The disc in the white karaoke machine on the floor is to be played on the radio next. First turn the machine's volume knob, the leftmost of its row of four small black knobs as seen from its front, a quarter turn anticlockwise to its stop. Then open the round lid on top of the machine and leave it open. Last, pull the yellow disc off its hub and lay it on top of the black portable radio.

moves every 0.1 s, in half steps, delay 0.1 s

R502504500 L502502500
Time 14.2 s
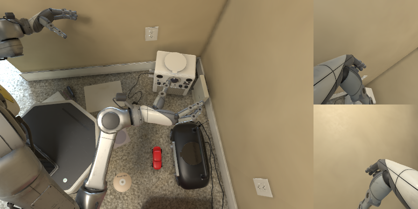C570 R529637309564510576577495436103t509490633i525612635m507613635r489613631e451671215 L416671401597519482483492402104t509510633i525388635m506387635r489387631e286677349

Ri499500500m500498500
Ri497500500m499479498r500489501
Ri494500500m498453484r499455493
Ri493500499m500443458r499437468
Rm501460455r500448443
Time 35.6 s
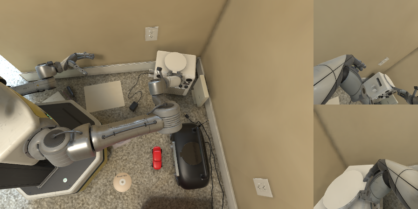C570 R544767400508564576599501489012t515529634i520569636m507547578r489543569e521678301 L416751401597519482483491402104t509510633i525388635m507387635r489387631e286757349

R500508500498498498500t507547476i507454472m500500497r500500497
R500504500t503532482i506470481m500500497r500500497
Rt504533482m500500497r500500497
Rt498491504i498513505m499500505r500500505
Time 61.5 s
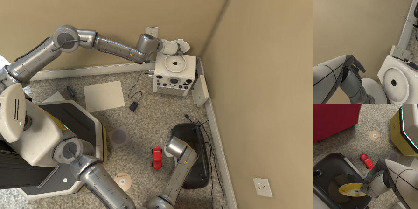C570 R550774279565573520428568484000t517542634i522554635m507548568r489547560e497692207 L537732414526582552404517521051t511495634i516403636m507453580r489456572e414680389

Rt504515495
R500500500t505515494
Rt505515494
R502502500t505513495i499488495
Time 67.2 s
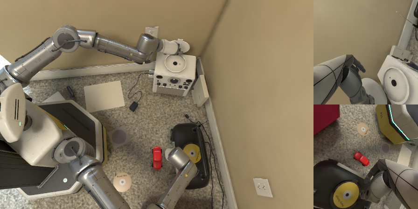C570 R549777276565574517424564512012t515530634i516570635m507547580r489543571e493690204 L537732414526582552404517521051t511495634i516403636m507453580r489456572e414680388

hold
hold
hold
hold
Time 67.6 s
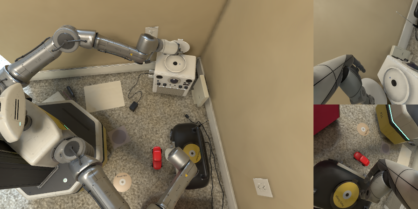C570 R549777276565574517424564512012t515530634i516570635m507547580r489543571e493690204 L537732414526582552404517521051t511495634i516403636m507453580r489456572e414680388

done
